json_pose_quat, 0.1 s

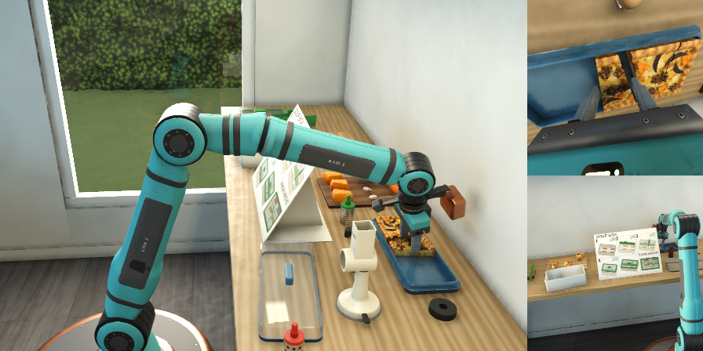R 711 402 43, 2 26 -97, -63 75 19, 55. Base. Camera 899 -771 761, -43 80 -43, 88 48 1
{"arm": {"position": [0.711, 0.402, 0.043], "rotation": [0.051, -0.332, 0.934, 0.120], "gripper": 0.055}, "base": [0.000, 0.000, 0.000]}

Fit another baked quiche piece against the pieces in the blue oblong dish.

{"arm": {"position": [0.705, 0.411, 0.044], "rotation": [0.047, -0.335, 0.931, 0.136]}}
